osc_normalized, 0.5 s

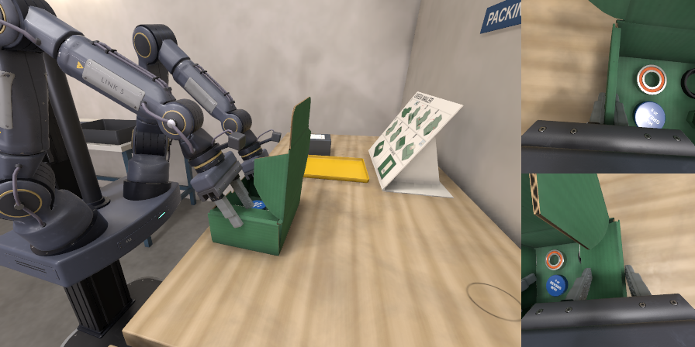R 531 -80 81, 45 11 -89, -1 -99 -13, 54. L 533 133 25, 44 0 -90, 0 -100 0, 9. Base. Camera 719 -500 359, -30 87 -38, 95 32 -2

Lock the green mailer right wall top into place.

[0.005, -0.025, -0.137, -0.164, 0.007, 0.002, 0.25, 0.001, 0.002, -0.001, 0.000, 0.000, 0.000, 1.00, 0.000, 0.000, 0.000]
